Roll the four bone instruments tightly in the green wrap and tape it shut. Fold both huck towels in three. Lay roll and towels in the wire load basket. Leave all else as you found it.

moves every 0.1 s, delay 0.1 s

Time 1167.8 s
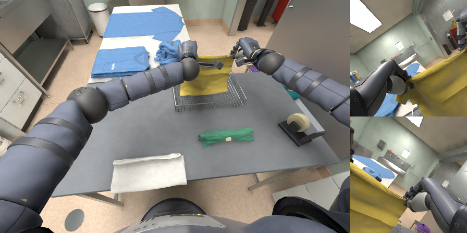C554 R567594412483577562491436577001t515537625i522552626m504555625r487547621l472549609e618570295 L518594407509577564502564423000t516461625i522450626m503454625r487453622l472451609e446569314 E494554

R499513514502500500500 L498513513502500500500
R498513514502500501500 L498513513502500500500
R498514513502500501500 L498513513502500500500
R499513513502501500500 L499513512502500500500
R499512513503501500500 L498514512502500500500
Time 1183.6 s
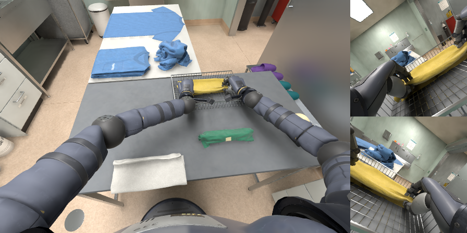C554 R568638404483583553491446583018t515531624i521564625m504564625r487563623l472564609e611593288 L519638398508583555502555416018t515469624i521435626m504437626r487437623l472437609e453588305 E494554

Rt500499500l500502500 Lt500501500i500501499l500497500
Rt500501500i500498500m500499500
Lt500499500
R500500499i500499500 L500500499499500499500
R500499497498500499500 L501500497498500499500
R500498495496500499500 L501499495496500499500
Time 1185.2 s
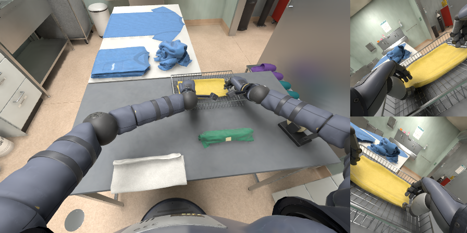C554 R569635394486593535490464593018t515530624i521563625m504563625r487564622l472566609e619578289 L520635389510593536503536407019t515470624i521436625m504436625r487437621l472434609e447586307 E494554

R501487493497500499500 L500488493497500500500e494492504
R500485494 L500485494
R500484495499500500500 L501484495499500500500
R500485495499500500500 L501486495498500500500
R500487495499499500500e505488499 L500486496
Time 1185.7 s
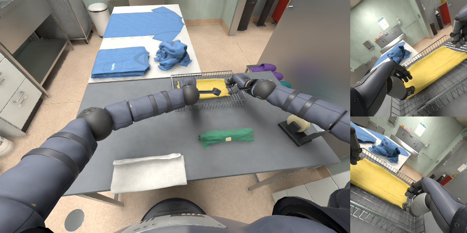C554 R569627391487594531489467594018t515530624i521563625m504563625r487564622l472566609e622573288 L521628385510594532503532405019t515470624i521436625m504436625r487437621l472434609e444583309 E494554

R501489496499500500500 L500488496499500500500
R500491497499500500500 L500491497
R500495498 L500495498
R500498499
hold
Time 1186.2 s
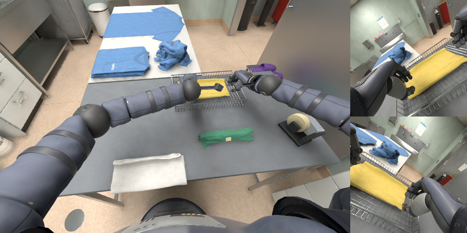C554 R569623389487595530489469594018t515530624i521563625m504563625r487564622l472566609e624569287 L521623384510595531503531405019t515470624i521436625m504436625r487437621l472434609e443581310 E494554

hold
B499500500
B491500500
B476500500
B461500500
B451500500
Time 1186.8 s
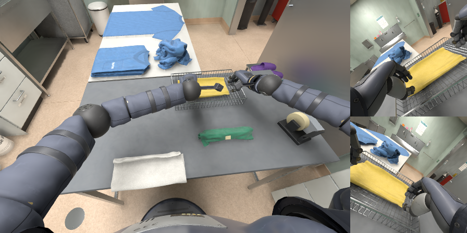C555 R569624388487595529489470595018t515530624i521563625m504563625r487564622l472566609e624569285 L521624383510595530503530405019t515470624i521436625m504436625r487437621l472434609e443581307 E494554

B447500500
B449500500
B457500500
B472500500
B488500500
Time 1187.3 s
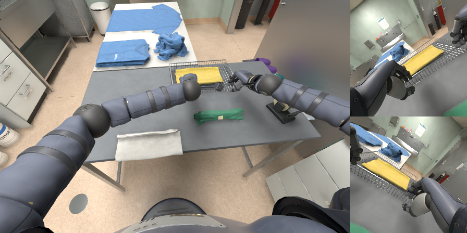C554 R569622390487594530489468594018t515530624i521563625m504563625r487564622l472566609e624569289 L521622384510594531503531405019t515470624i521436625m504436625r487437621l472434609e443581311 E494554

hold
hold
hold
hold
hold
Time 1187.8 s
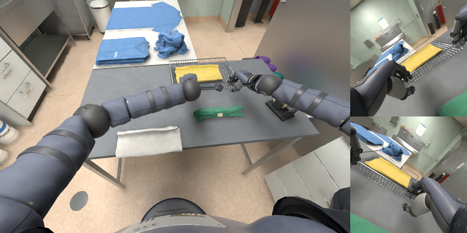C554 R569623389487595530489469594018t515530624i521563625m504563625r487564622l472566609e624569287 L521623384510595531503531405019t515470624i521436625m504436625r487437621l472434609e443581309 E494554

R493499494501500500500t500491500i500509500m500509500r500509500l500509500 L492499494501500500500t500509500i500491500m500491500r500490500l500491500
R484499489503500500500t500483500i500518500m500517500r500517500l500513500 L483499489503500500500t500517500i500483500m500485500r500482500l500485500
R476497483504499501500t500483500i500518500m500517500l500517500 L474498483504499500500t500517500i500483500m500485500l500486500
R471495479505499501500i500511500r500511500 L469497478505499500500m500489500r500489500l501491500
R469496477505499501500 L466497476505499501500l500494500e461504491
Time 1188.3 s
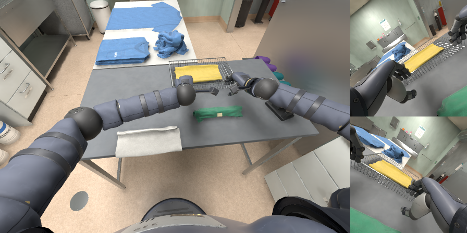C554 R562622384485593534488465593051t515514624i521580625m504580626r487580622l472582610e624572284 L513622378510593536504535407050t515486624i521420625m504421625r487420621l472420609e431584307 E494554

R468497476505499501500 L466497477505500501500e462502490
R469497477505499501500 L467496478505500500500e463501488
R469497478505499501500 L467498477505499500500
R468497477505499501500 L467497477505499501500
R469497476505499500500 L467497477505499501500
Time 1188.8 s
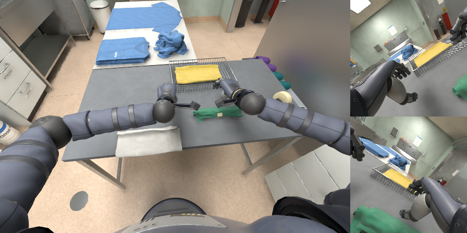C554 R545620372483589542488455589055t515512624i521582625m504582626r487583622l472585610e622580283 L495620366509589545504545411056t515488624i521418625m504418625r487417622l472415609e411586299 E494554

R469497477505499500500e490515502 L467497478505499501500e467500482
R469497478505499501500e489516503 L467498477505500500500e467497480
R469498477505499501500e487518503 L467497478505500500500e468496478
R469498476506499501500 L468498477505499501500e470498476
R472501474506499501500 L470501474505499501500e473499474
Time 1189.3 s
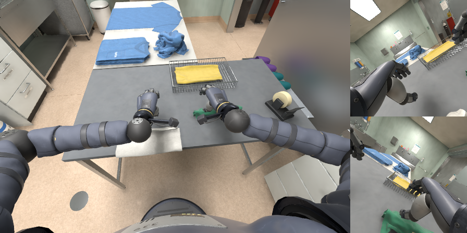C554 R528618359481584551487447584055t515512624i521582625m504582626r487583622l472585610e615590284 L477618354508584554505554416056t515488624i521418625m504418625r487417622l472415609e393585288 E494554

R476505471506499501500 L473504472506500500500e474500472
R480508469507499501500 L477508469507500500500e478503471
R482511467507499501500 L479510468507500501500e481505471
R483512467507500501500 L480511467507500501500e483504470
R483512467508500501500 L480512467508500501500e484503470
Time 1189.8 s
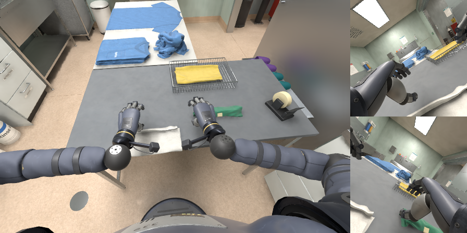C554 R516622343479577561487436576056t515512624i521582625m504582626r487583622l472585610e609602278 L463621338506577564504563423056t515488624i521418625m504418625r487417622l472415609e381586272 E494554

R482511467508500501500 L480512466508500501500e485501471
R482512467507500501500 L479512467507500501500
R482512467507500501500 L479512467507500501500
R483512467508500501500 L480513467508500501500
R485514469508499501500 L482514468508500500500
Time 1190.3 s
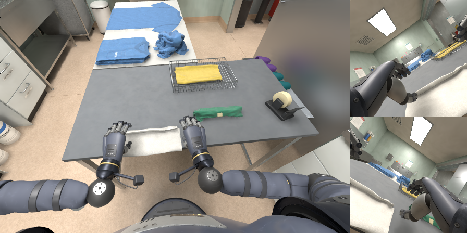C554 R507628326478567571489426566056t515512624i521582625m504582626r487583622l472585610e601613267 L452627320505567574503574433056t515488624i521418625m504418625r487417622l472415609e374586256 E494554

R487518473507499501500e488512487 L484517472507500500500
R492526481505500500500e490509491 L490526480506500501500e503508493
R497533489504500500500e492506493 L496533488505500501500e509516501
R500533497503500501500 L499533496503500500500e512517503
R500528503502500501500 L500528502502500500500e511515504
